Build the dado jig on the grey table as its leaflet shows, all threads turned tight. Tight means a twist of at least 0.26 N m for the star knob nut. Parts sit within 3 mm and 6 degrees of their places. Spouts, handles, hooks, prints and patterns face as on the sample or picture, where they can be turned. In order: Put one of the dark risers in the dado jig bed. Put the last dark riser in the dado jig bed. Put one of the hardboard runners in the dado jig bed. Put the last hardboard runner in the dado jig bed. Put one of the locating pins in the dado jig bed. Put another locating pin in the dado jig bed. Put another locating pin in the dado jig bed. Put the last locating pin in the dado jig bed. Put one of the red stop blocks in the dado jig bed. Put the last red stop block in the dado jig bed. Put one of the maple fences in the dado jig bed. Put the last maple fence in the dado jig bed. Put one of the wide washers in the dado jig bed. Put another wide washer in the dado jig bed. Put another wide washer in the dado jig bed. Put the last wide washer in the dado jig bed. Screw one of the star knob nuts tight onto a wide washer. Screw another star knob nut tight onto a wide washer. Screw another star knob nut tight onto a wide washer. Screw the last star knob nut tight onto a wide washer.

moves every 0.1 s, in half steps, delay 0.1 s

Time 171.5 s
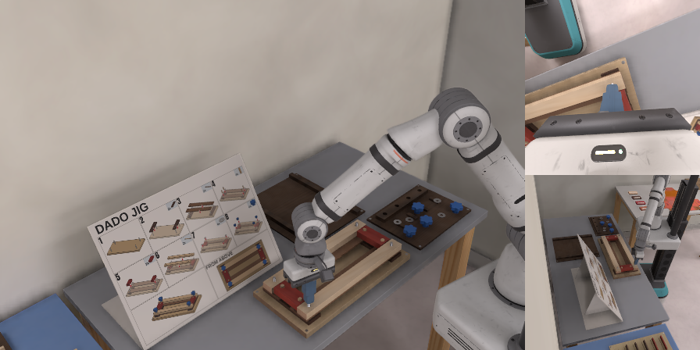C533 R518749496500600501411501455000e590633503

hold
hold
R502498502
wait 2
R500500500
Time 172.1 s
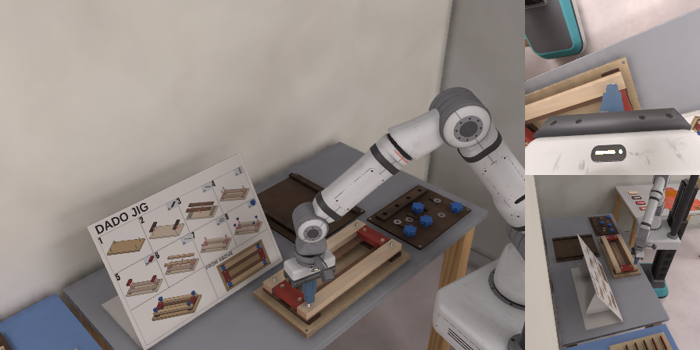C533 R518749496500600500411500455000e591633503

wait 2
R510482510500504500533
R523466525500512500500
R544464552500522500500
R561476573500528500500
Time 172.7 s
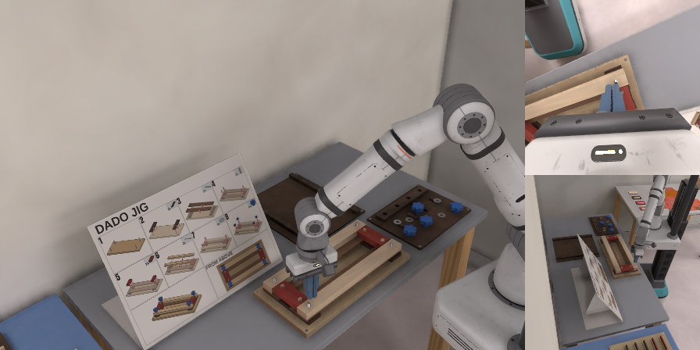C533 R520745499500600500409500458006e594631504

R570486585500532500500
R574492588500532500500
R572496585500534498500
R572500585500534498500
